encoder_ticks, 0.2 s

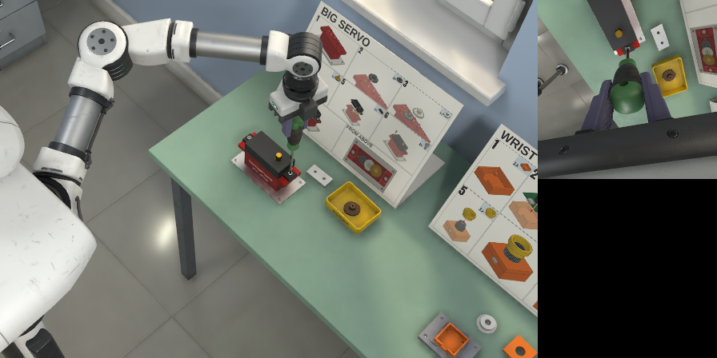R joints -33 109 91 87 71 89 -127, 787 -116 250, 1 0 -100, 96 -29 1, 31. Torso joints 585. Camera 7 -647 1494, 43 33 -84, 66 -75 5
1676,3291,3088,3037,2860,3066,599,31,585

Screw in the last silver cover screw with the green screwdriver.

1680,3268,3066,3036,2886,3086,919,22,585
